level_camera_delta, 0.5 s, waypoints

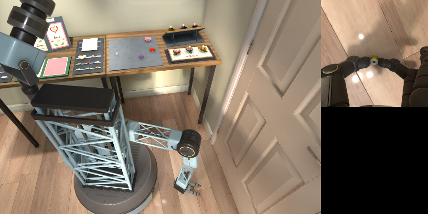R 195 1662 611, 18 92 34, 95 -7 -32, 16, tips 0 -22 158, 30 112 167, 0 18 160, -30 117 164. Camera 1691, 0 75 66, 100 0 0

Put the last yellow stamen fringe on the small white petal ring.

R499495527533498485497t500501500i500501499m500498499r500500500
